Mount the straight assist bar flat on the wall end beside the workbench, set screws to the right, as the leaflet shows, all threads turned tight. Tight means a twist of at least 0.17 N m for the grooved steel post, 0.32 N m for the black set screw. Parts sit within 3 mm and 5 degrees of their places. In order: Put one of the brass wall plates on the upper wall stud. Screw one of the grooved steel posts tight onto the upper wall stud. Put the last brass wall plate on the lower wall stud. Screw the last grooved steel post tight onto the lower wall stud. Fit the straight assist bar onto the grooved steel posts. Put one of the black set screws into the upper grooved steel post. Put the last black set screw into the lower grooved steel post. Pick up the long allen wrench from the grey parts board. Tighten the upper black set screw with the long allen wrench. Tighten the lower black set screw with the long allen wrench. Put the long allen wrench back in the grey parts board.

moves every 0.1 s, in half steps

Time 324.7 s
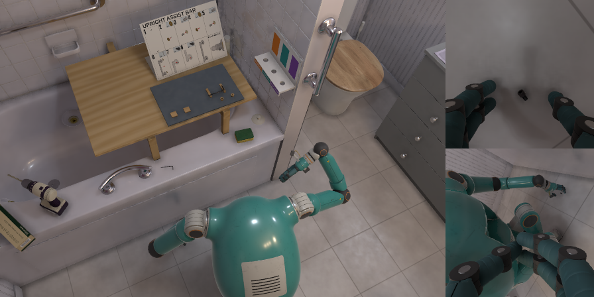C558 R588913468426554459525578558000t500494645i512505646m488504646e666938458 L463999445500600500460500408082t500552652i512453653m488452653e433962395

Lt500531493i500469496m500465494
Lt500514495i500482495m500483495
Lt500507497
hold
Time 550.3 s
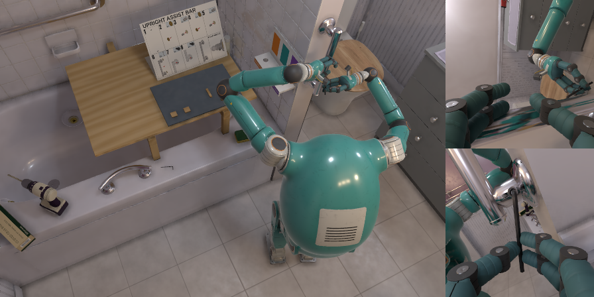C558 R635839549406507466471540587000t500492645i512507647m488508646e723863509 L622781528578539550467592479022t500520645i512481647m488481647e516800515

hold
hold
R500500500
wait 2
R496500498
R493502497499500497500 Lm500500499
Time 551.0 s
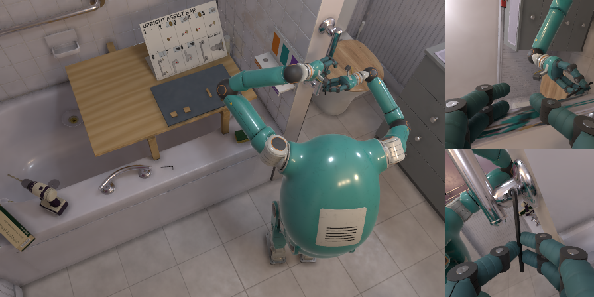C558 R635839549406507466471540587000t500492645i512507647m488508646e724862509 L622781528578539550467592479022t500520645i512481647m488481647e516800515

R493502497
R494500498
R495500496496500498500
R496498494493500497500
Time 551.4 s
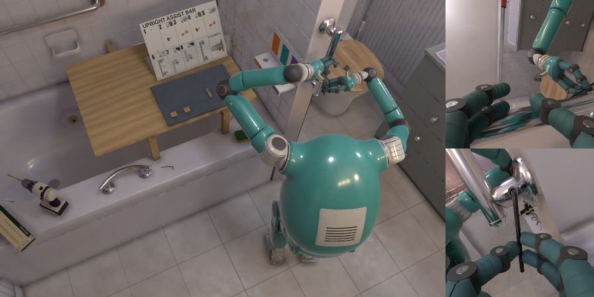C558 R633839548406508466472542586000t500492645i512507647m488508646e723862510 L622781528578539550467592479022t500520645i512481647m488481646e516800515

R500498494491500496500 Lm500500501
R500498494489500495500
R500498494487500495500
R502496496487500495500
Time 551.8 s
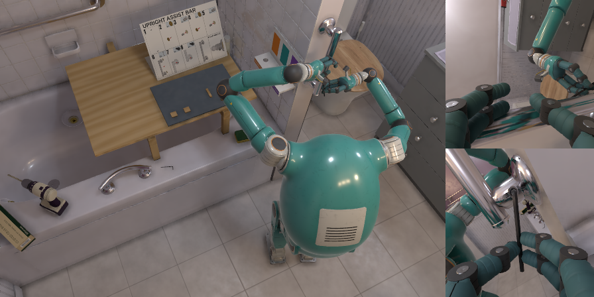C558 R633838546407508465473548583000t500492645i512507647m488508646e725861509 L622781528578539550467592479022t500520645i512481647m488481647e516800515

hold
hold
R500500500
hold
R501498498493500497500
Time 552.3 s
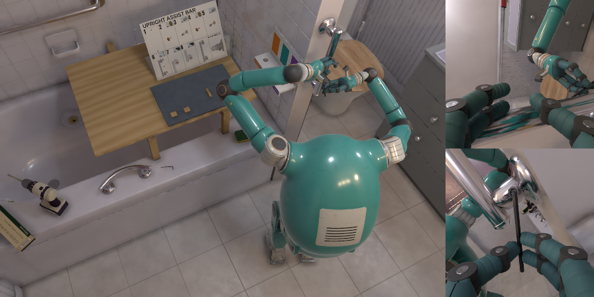C558 R634838546407508465474552581000t500492645i512507647m488508646e725861509 L622781528578539550467592479022t500520645i512481647m488481647e516800515

R506486485461500484500
R512472472427500467500
R512460472410500460500
R507454477406500461500
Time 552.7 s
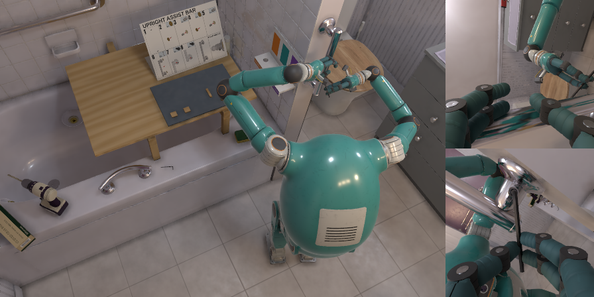C558 R636832541409510461488586549000t500492645i512507647m488508646e731853509 L622781528578539550467592479022t500520645i512481647m488481647e516800515

R505452487406500461500e523434512
R502450494409500459500 Lm500500499
R498448506409500459500
R495450513406500461500
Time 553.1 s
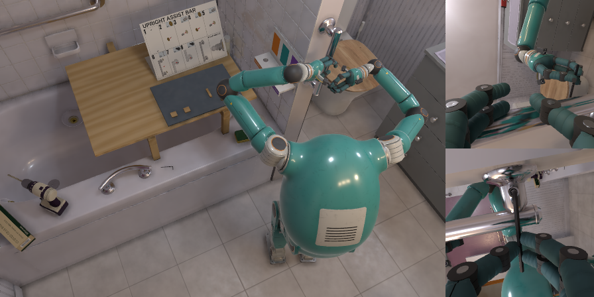C558 R636822540411508454518597483000t500492645i512507647m488508646e734839513 L622781528578539550467592479022t500520645i512481647m488481646e516800515

R491454522406500461500 Lm500499500
R487460527410500462500
R487470527425500466500
R491480522444500474500
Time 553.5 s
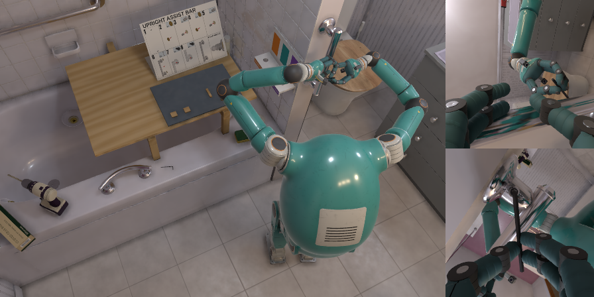C558 R634813545413502451540559430000t500492645i512507647m488508646e731831518 L622781528578539550467592479022t500520645i512481647m488481646e516800515

R495490513469502487500
hold
R504500502
R507500503t500527484i500474484m500477487 Lm500499501
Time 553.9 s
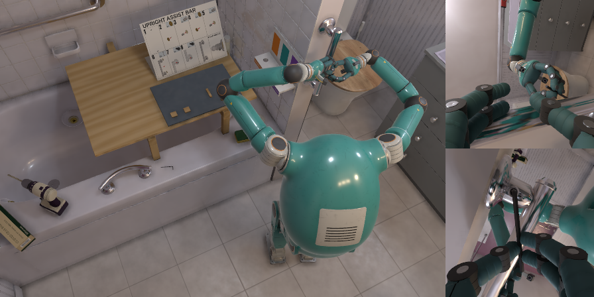C558 R633812546413500451543546423000t500492645i512507647m488508646e730829519 L622781528578539550467592479022t500520645i512481647m488481646e516800515

R511500505
R514502502507500503500 Lm500500501
R518518488546500519500e514510487
R516534472587500536500e521530476
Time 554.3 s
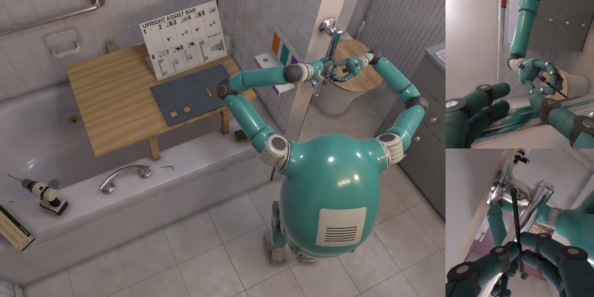C558 R636813546413502452540559430000t500492645i512507646m488508646e732830517 L622781528578539550467592479022t500520645i512481647m488481647e516800515

R513546469606500547500e521548470
R510554476610498548500
R505560489611498546500
R500560500611500546500
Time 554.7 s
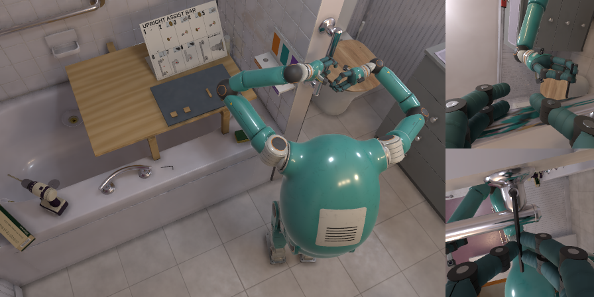C558 R639824541411509456510599498000t500492645i512507646m488508646e735842511 L622781528578539550467592479022t500520645i512481647m488481647e516800514

R495558513610500548500 Lm500500499
R490554524610498548500e469570491
R483546536610500548500e457564499
R481536540602500545500e451556503
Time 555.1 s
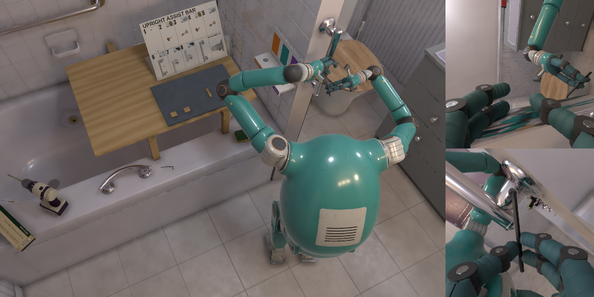C558 R636836545407509463478567571000t500492645i512507646m488508646e728858509 L622781528578539550467592479022t500520645i512481647m488481646e516800515

R487520525565500527500e466534503
R494508508
R499500502504500502500
R500500500500500500500
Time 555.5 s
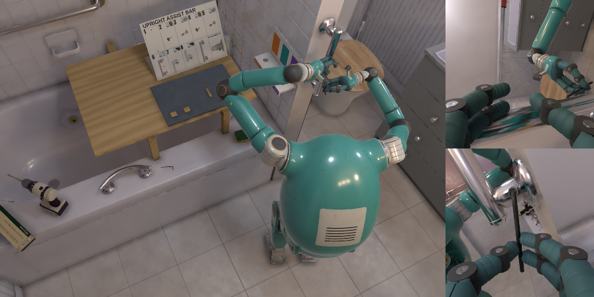C558 R635839549406507466471540587000t500492645i512507646m488508646e724862509 L622781528578539550467592479022t500520645i512481647m488481646e516800515

hold
R496500498 Lm500499501
R492500499498498499500
R490502498
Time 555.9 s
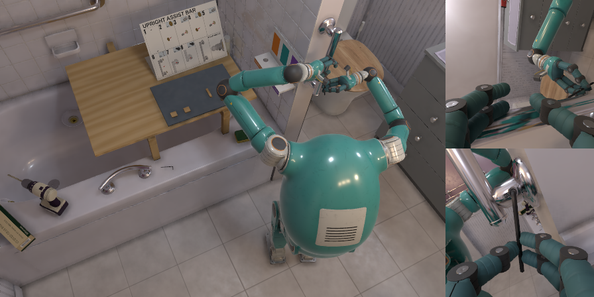C558 R634839548407508465471541586000t500492645i512507646m488508646e723862510 L622781528578539550467592479022t500520645i512481647m488481647e516800514

R492502499498500499500
R497500497494500498500
R500498494493500497500
R500496494491500496500
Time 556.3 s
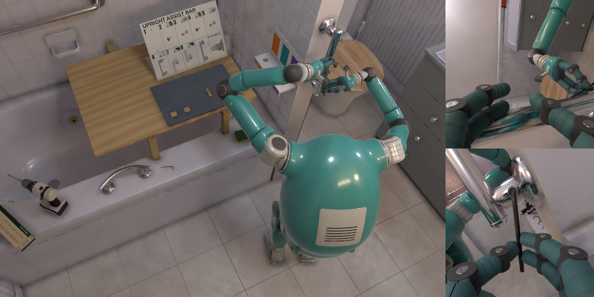C558 R633838547407508465472545585000t500492645i512507646m488508646e723862510 L622781528578539550467592479022t500520645i512481647m488481647e516800514

R500498496487500495500
R500496496487500495500
R500496496489500495500
R501498498493500495500
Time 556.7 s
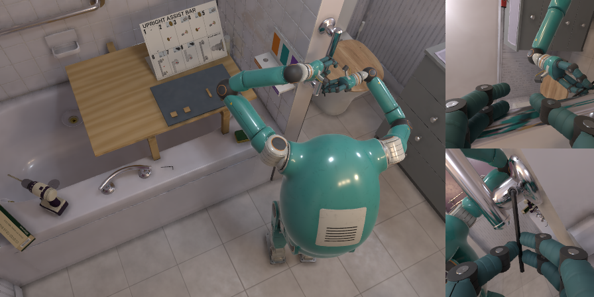C558 R633838546407508464474553580000t500492645i512507646m488508646e725861510 L622781528578539550467592479022t500520645i512481647m488481647e516800514

hold
R500500500500500500500
Lm500500499
R501498498494500498500
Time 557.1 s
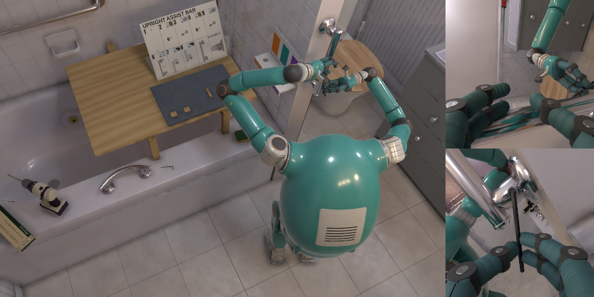C558 R633838546407509464474554580000t500492645i512507646m488508646e725860510 L622781528578539550467592479022t500520645i512481647m488481647e516800514

R505490489469500487500
R509478478439500474500
R511468474427500467500
R509464478425500466500
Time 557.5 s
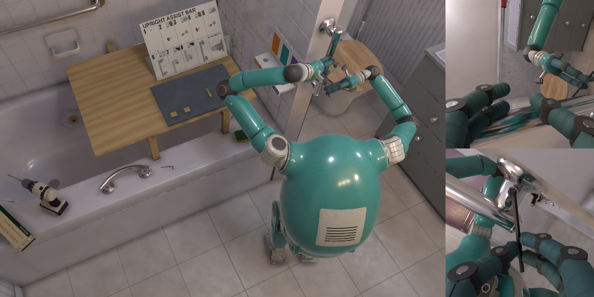C558 R635833541409510460488586549000t500492645i512507646m488508646e730854510 L622781528578539550467592479022t500520645i512481647m488481646e516800515

R507462483423500467500 Lm500499501
R505460489424500468500e520446509
R502464496434500470500
R500472500447500476500
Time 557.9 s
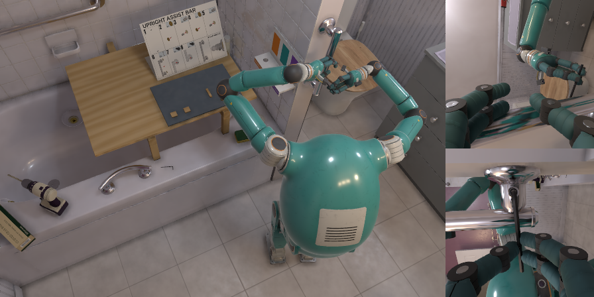C558 R636825539411509455510600500000t500492645i512507646m488508646e734843512 L622781528578539550467592479022t500520645i512481647m488481647e516800515

R499484502469500487500
hold
hold
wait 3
R500502500
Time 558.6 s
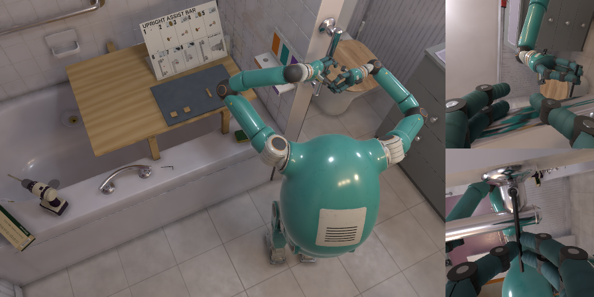C558 R636823539411508454513599491000t500492645i512507646m488508646e734841512 L622781528578539550467592479022t500520645i512481647m488481647e516800514

hold
hold
hold
R499498502494500498500 Lm500501500
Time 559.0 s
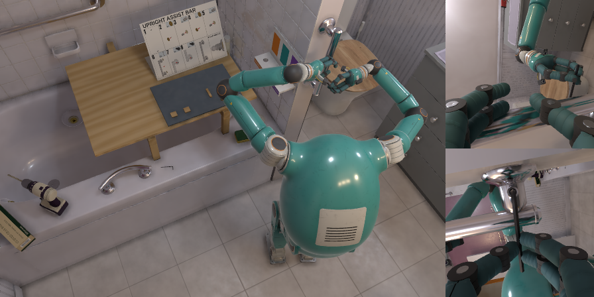C558 R636823539411508454513599491000t500492645i512507646m488508646e734841512 L622781528578539550467592479022t500520645i512481647m488481647e516800514

R499494502487500495500 Lm500501500
R499490502482500492500t500528483i500475485
R498488504480500491500
R498490504480500491500 Lm500499500
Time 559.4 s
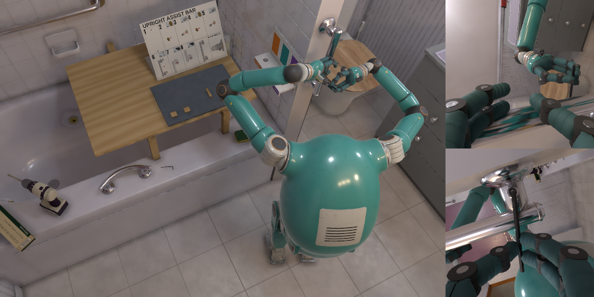C558 R636821540412506453519596477000t500492645i512507646m488508646e734840513 L622781528578539550467592479022t500520645i512481647m488481647e516800514

R498490504480500491500
R498490504480500490500
R498490506480500490500
R498490506480500491500
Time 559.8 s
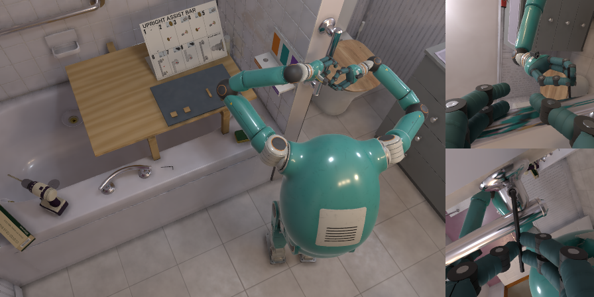C558 R636819540412506452526590463000t500492645i512507646m488508646e733837514 L622781528578539550467592479022t500520645i512481647m488481647e516800514

R498490506480502491500
R498490506480502491500
R498490506480500491500
R497490507480500491500
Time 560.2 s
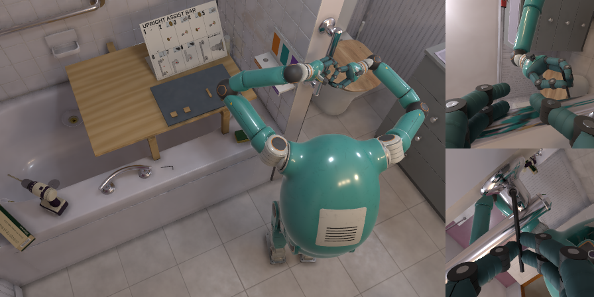C558 R635817542412504452531581450000t500492645i512507646m488508646e733835515 L622781528578539550467592479022t500520645i512481647m488481647e516800514

R497492507480500491500
R497492507480500491500
R497492507480500491500
R497492507480500491500
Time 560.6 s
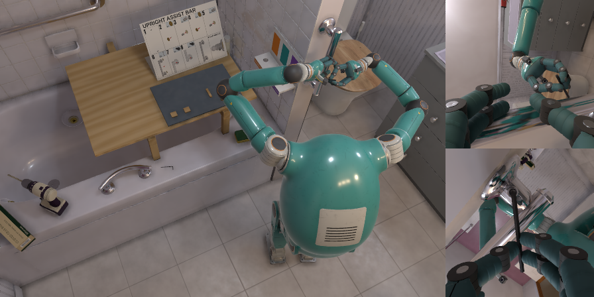C558 R635815543413502452536570439000t500492645i512507646m488508646e732833516 L622781528578539550467592479022t500520645i512481647m488481647e516800514

R497492507480500491500
R496492509480500491500 Lm500501500
R496492509480500491500 Lm500501500
R496494509480500491500 Lm500501500
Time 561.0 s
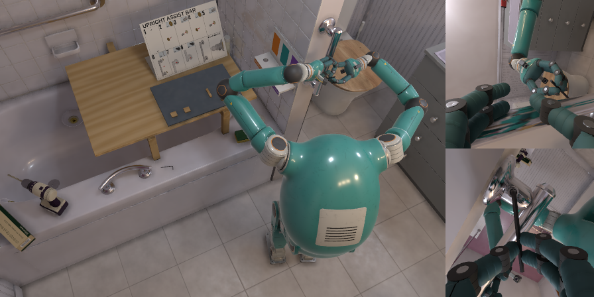C558 R634813544413501451540559430000t500492645i512507646m488508646e731831518 L622781528578539550467592479022t500520645i512481647m488481647e516800514

R496494509480500491500 Lm500499500
R496494509480500490500 Lm500499500
R497496507484500491500
R498498504
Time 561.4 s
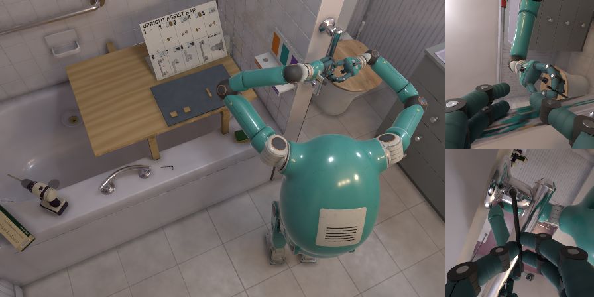C558 R633812546413500451543545422000t500492645i512507646m488508646e730830519 L622781528578539550467592479022t500520645i512481647m488481647e516800515

Re503492499
hold
hold
hold
R503500503
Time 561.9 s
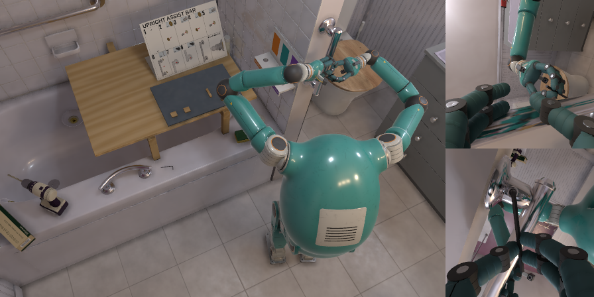C558 R633812546413500451543545422000t500492645i512507646m488508646e730829519 L622781528578539550467592479022t500520645i512481647m488481647e516800514

R505500504
R511500505
R516502503507500505500
R516518487543500520500
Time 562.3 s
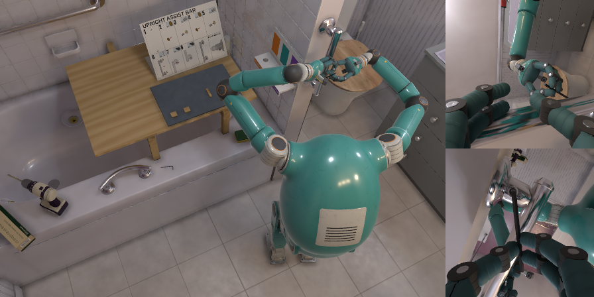C558 R635812547413500451543548423000t500492645i512507646m488508646e731829518 L622781528578539550467592479022t500520645i512481647m488481647e516800515

R514536471587500536500
R513548469607500545500
R509554478610500548500e513554473 Lm500501500
R505558489610500548500 Lm500501500
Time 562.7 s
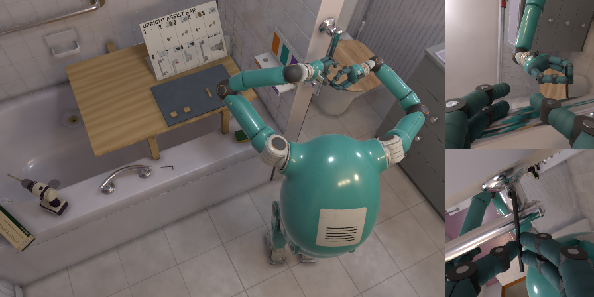C558 R638822541412507454519595477000t500492645i512507646m488508646e734839513 L622781528578539550467592479022t500520645i512481647m488481647e516800515

R500558500610500548500 Lm500501500
R495556513610498548500 Lm500500501
R489554526611498546500 Lm500499500
R483546536611500546500e458562497
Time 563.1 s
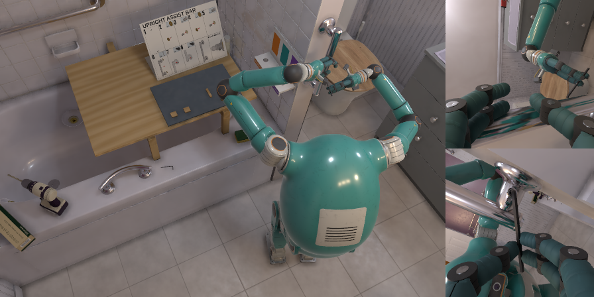C558 R638832543409509459488588546000t500492645i512507646m488508646e730854510 L622781528578539550467592479022t500520645i512481647m488481647e516800515

R482536538602500545500e456552501
R487520525564500529500e469532502
R494508508522500509500
R499500502
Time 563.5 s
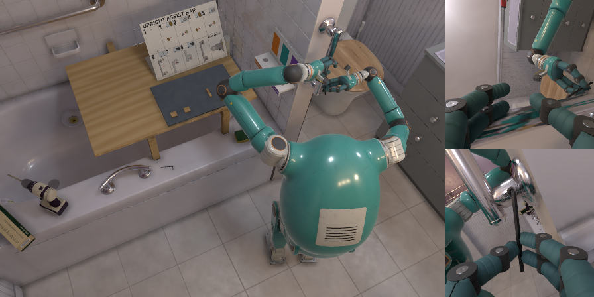C558 R635839549407508465471542586000t500492645i512507646m488508646e723862510 L622781528578539550467592479022t500520645i512481647m488481646e516800514

R500500500500500500500
hold
hold
R496500498500500500500
R492500499502500501500
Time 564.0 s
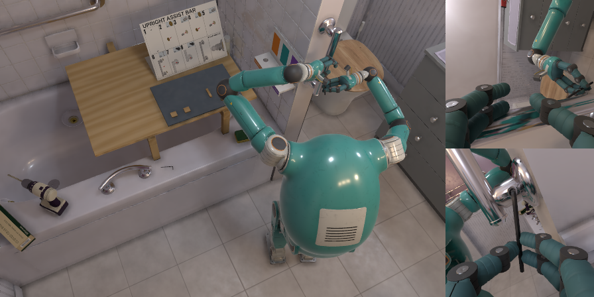C558 R634839549407508465471541586000t500492645i512507646m488508646e723862510 L622781528578539550467592479022t500520645i512481647m488481646e516800514

R490502498 Lm500500501
Lm500500501
R497500497496500498500i500475486 Lm500501500
R499498493493502497500 Lm500500499
